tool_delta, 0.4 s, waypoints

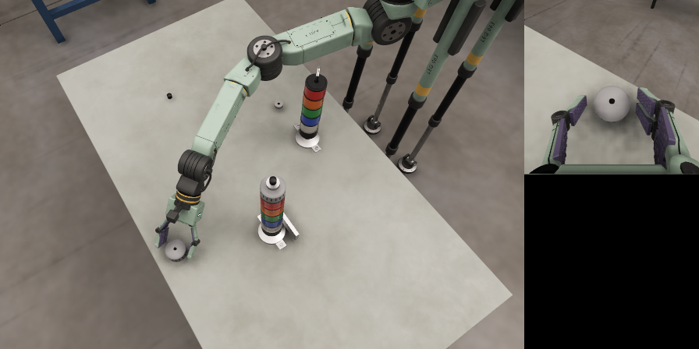R -249 1084 330, -28 71 -65, -92 0 40, 80. Base. Camera 1117, -1 89 45, 100 1 0

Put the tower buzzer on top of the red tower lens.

R499500503 B500500500
